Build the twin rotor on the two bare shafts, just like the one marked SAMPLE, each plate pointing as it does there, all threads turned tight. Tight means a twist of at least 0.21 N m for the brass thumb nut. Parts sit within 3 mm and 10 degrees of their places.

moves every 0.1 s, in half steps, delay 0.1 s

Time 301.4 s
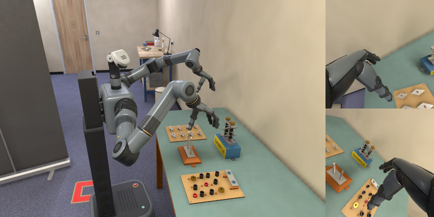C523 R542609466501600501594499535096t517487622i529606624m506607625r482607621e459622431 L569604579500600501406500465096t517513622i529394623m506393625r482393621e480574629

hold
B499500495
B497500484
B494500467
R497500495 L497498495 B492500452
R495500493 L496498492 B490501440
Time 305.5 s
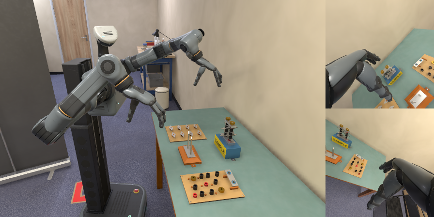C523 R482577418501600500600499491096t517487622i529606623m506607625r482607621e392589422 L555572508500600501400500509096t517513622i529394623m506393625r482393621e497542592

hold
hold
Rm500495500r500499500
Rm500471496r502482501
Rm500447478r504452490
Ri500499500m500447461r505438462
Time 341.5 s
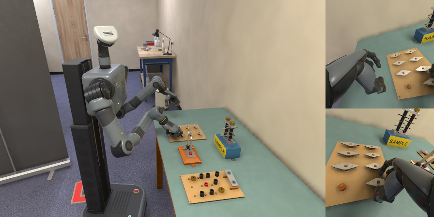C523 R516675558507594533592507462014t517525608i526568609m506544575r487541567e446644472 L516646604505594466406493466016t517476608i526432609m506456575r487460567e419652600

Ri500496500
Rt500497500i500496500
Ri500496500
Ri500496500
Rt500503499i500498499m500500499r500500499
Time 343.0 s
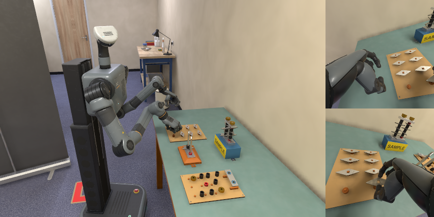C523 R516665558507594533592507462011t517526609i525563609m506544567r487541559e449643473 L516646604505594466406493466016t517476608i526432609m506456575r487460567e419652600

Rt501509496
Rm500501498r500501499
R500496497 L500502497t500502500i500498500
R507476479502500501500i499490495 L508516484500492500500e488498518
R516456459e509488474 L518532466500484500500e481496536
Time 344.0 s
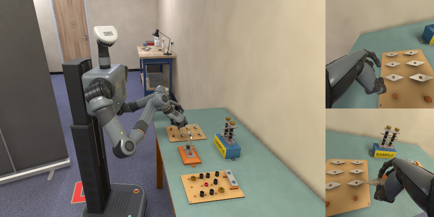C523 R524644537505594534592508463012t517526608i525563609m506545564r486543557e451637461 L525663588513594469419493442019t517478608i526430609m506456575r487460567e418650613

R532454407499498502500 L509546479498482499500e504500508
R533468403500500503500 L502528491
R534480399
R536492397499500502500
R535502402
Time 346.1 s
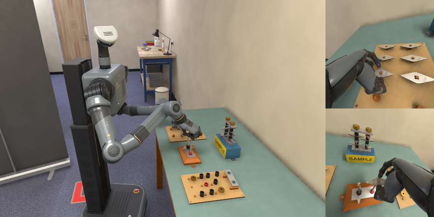C523 R537643500505595532593507463012t517526609i525563609m506545564r486543557e441633446 L527677582516594470423493436019t517478608i526430609m506456575r487460567e418651613

hold
hold
R500510500 L500502500500502500500t500495500i499505500
R500522500 L502504501
R500528500 Li499505500
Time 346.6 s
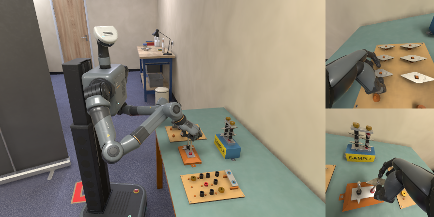C523 R537646500505595532593507463012t517526608i525563609m506545564r486543557e440633447 L527677582516594470423493437014t517474608i526433609m506456575r487460567e418651613

R500530500 L500500500i499505500
R498534499 Lt500503500i499505500
R498540499 Lt501501499i500502499
R498554499e482506500 Lt501498499i500503498m500500499r500500498
R498564499e479506501 Lm500500497r500500497
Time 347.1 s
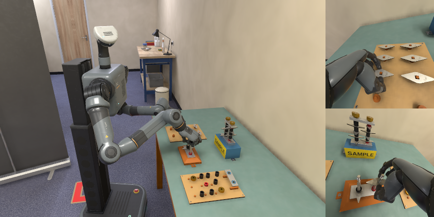C523 R537657500505594532593507463012t517526608i525563609m506545564r486543557e436635447 L527677582516594470423493437012t517475608i525437609m506456574r487460566e418650613

R498560499 Lt500496499i500504499
R497554500 L500500500i500505498m500500497r500500497
R498540499 L500494500m500500497r500500497
R498524499 L500486500t500496498i499506497m500500497
R498510499 L500476500t500497499i499505498m500500497r500500497
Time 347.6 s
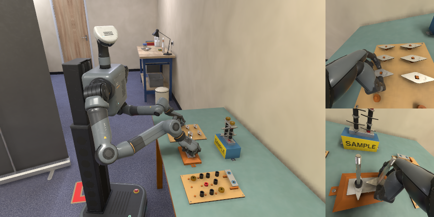C523 R538669500505594532593507463012t517526608i525563609m506545564r486543557e433637449 L527676582516594470423493437011t517474608i525436609m506456570r487460561e418650613

L500468500m500500497
L498460499m500500497r500499498
L498460499t501497498m500500497r500499498e516502503
L500474500
L500490500
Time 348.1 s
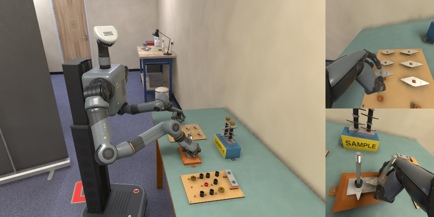C523 R538669500506594532593507463011t517526608i525563609m506545564r486543557e433637449 L527667582516594470423493437011t517474608i525437609m506456565r487459558e421651613

Lt500497498r500499499
hold
Rt501508497i499493497 L501496496
R498502499t501503499i500497499 L503480477e527498512
R498500499t500499500i500501500 L507462454e548500508
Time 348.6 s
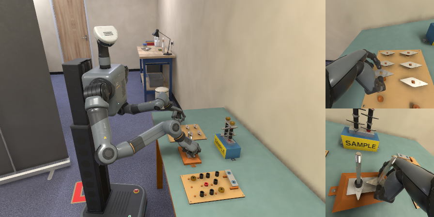C523 R538669500506594532593507463011t517526608i525564610m506545564r486543557e433637449 L527665580516594470423493437011t517474608i525436609m506456565r487458557e423651614

Rt500498500 L509448435499502502500e568500496
R498496499t500497500i500502500 L510440422m500499499e581498484
R500468500t500497500i500503500 L510440415500504503500t501496498i500506497r500499500e590492479
R502436501t500499500i500504500m500499503r500499502 L511446411t501495498i500507497r500499499e593486473
R502410501m500499507r500499505 L513450409499502502500t501494497e594480471
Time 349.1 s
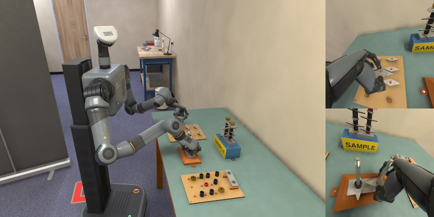C523 R537662500506594532593507463016t517523608i526567610m506545564r487542557e434636448 L530650559515594469422492438012t517474608i525437609m506455564r486457557e445649610

R504396501m500498507r500499505 L512458406t501493497i500508496e592472470
R508396491t500501499m500500506r500499506 L512464404499502502500t501492496i499509495e594464471
R512410473i500500499m500500505r500499505 L513470399499504502500i499510495e594454471
R523456444r500499504 L514480398499504502500e588448469
R533502419503500500500 L515486401e581444465
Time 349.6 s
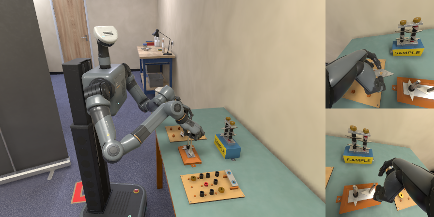C523 R540640494505595532593507463015t518524607i526568609m506543574r487540565e442630444 L534641532513594469421491440012t517474608i525437609m506455564r486457556e471638602

R533524419r500500501 L510492415497502503500e564450470
R527522436 L507496435e548458477
R514510467 L504498467e527474489
R504502493 L502498491
Lt501493497i500508496m500500499
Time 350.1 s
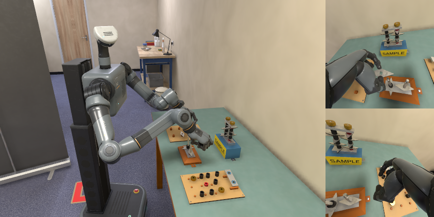C523 R546644480505594533593508464015t518525607i526568609m506543574r487540566e440628441 L536640518512594468421490440012t517474608i525437609m506455564r486457556e482629596

Lt500496498i499506498
Lt500497498i499505498
Rt499497504i500504506 Lm500500501
Rt499488512i501515514 Lr500500501
R499500502t499477516i502528515 L499500502
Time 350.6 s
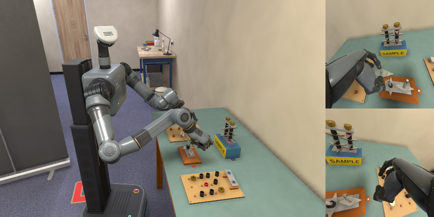C523 R546644480506594533593507463021t517521612i526574616m506543574r487540566e440628441 L536640518512594468420489440012t517474608i525436610m506455564r486457556e482629597

Rt501472512i503528509
Rt501474503i502521501
hold
Rt500492498
hold
